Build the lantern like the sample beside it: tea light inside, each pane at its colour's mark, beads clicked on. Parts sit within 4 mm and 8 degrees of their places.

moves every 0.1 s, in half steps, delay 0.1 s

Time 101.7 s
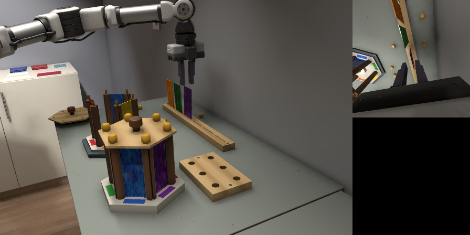C521 R504563494500600500591500542022e415510495

R498546503
R498558503500498500500
R499552502
R500532500
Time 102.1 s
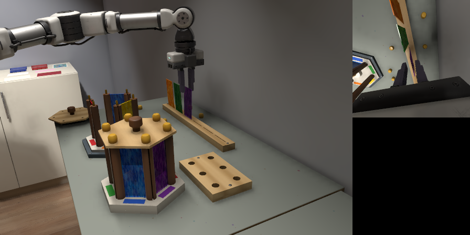C521 R504570494500600500590500543022e414513496

R500512500
hold
R500500500500500500495
hold
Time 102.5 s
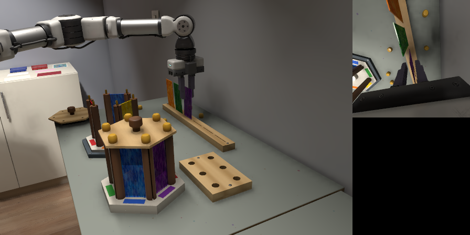C521 R504574494500600500590500543022e414516496

hold
hold
R500500500500500500495
hold
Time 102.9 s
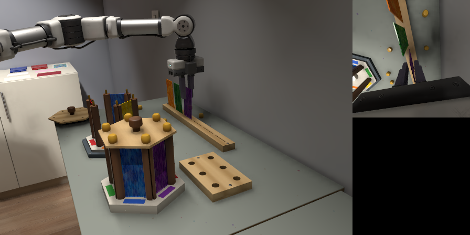C521 R504574494500600500590500543012e414516496

R500500500500500500497
hold
R500500500500500500497
hold
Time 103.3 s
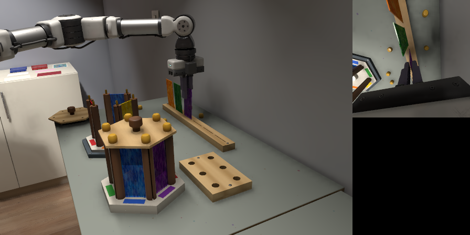C521 R504574494500600500590500543002e414516496

R502500501500500500497
hold
hold
hold
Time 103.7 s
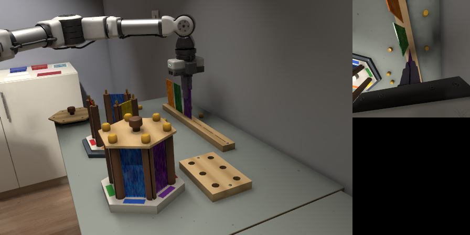C521 R504574494500600500591500543001e415516496

R500480500
R500456500501502498500
R498428496502512497500
R489412491504524498500
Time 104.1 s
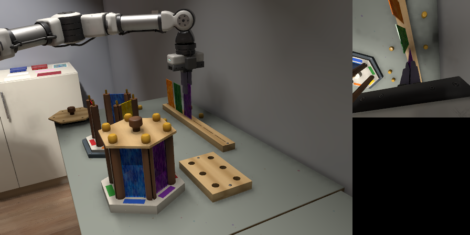C521 R504569494500600500591500541001e415513495

R474406478504530498500
R459410464503534499500
R443424451504534501500
R431440441504534501500
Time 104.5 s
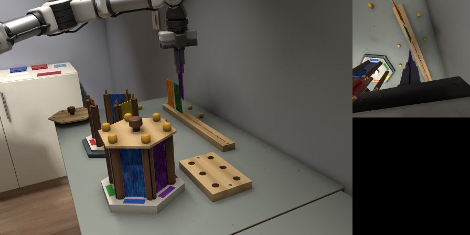C521 R498550489502600503598498520001e409504497

R422454437504534501500
R416462438502536501500e439482520
R411466442502536501500e438486519
R407466449503534499500e436490518
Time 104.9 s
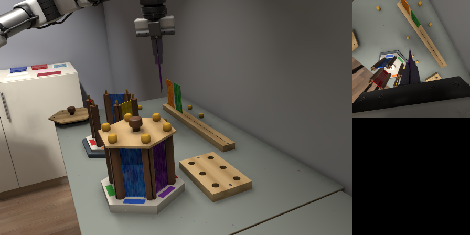C521 R479540474504600506600497492001e394497502

R401466457504534501500
R399466465503534502500
R398468474502534501500
R395470482502534501500e402476503
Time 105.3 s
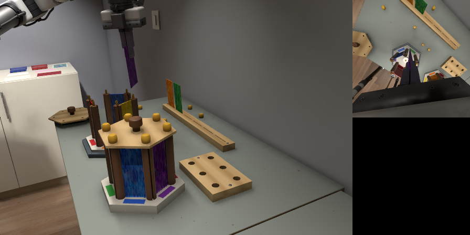C521 R461533467505599509596497471001e383495504

R391480484503534499500e397478497
R394496486504534501500e403504502
R424524489502528501500e434530507
R457542496501520503500e455522504
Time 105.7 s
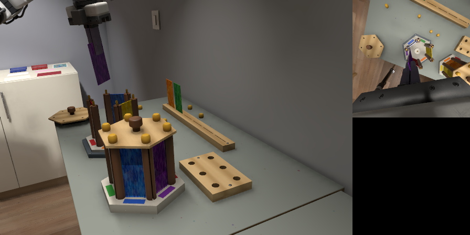C521 R438532464509599510585498447001e360495505

R482534498499512502500e475506498
R494514498
hold
hold
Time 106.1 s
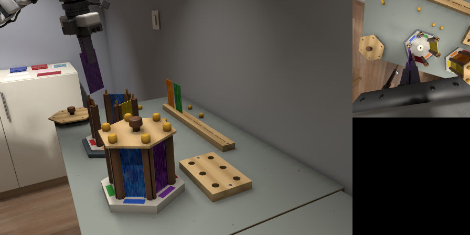C521 R436536464508599510582499442001e357495505

R502500501
R501504503
R500508507
R500510507
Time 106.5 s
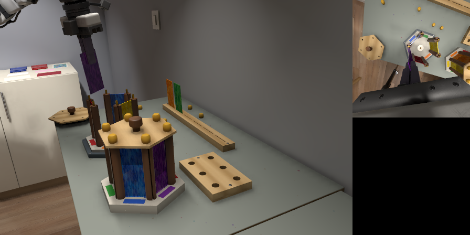C521 R436537464508599510582499443001e357496505

R501510503
R500510500
R500510500
R500510500
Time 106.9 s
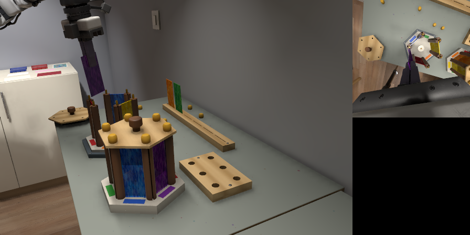C521 R436539465508599510582499443001e356497505

R500512500
R498510499
R497506498
R498504496
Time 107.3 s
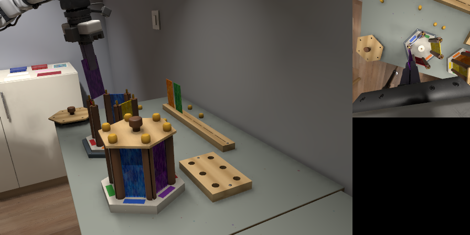C521 R436541465508599510582499443001e356498506

R498506496
R498508499
R500510500
R502508501
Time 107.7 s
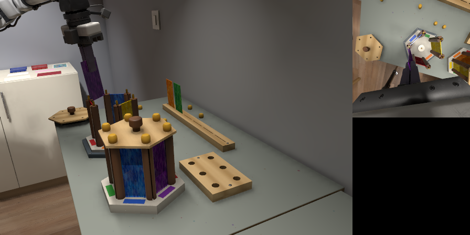C521 R436542464508599510582499443001e356499506

hold
hold
hold
R504504505497502505500
R506508509492502509500
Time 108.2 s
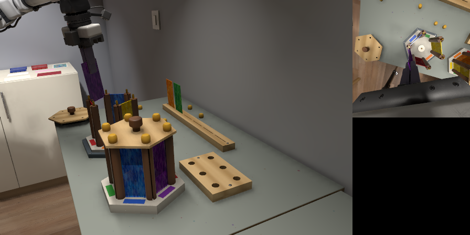C521 R436543464508599509582499443001e356499506

R508514510488502511500
R506522509489500510500
R504546505493500507500
R502572504
